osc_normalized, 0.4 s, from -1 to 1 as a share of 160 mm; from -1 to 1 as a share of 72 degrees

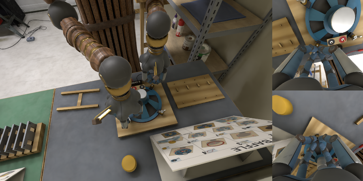R 628 -143 91, -1 0 -100, -92 39 1, 17, tips 0 -18 179, 18 0 179, 0 18 179, -18 0 179. L 499 44 98, 0 0 -100, 34 -94 0, 10, tips 0 14 178, 14 0 177, 0 -16 179, -15 0 178. Base. Camera 860 -173 621, -53 18 -83, 39 92 -4

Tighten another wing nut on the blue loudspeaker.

[0.000, 0.000, 0.000, 0.000, 0.000, 0.000, 0.83, 0.000, 0.000, 0.000, 0.000, 0.000, 0.000, 0.000, 0.000, 0.000, 0.000, 0.000, 0.000, 0.001, -0.002, -0.033, 0.000, 0.000, 0.000, 1.00, 0.000, 0.000, 0.000, 0.000, 0.000, 0.000, 0.000, 0.000, 0.000, 0.000, 0.000, 0.000, 0.000, 0.000, 0.000]
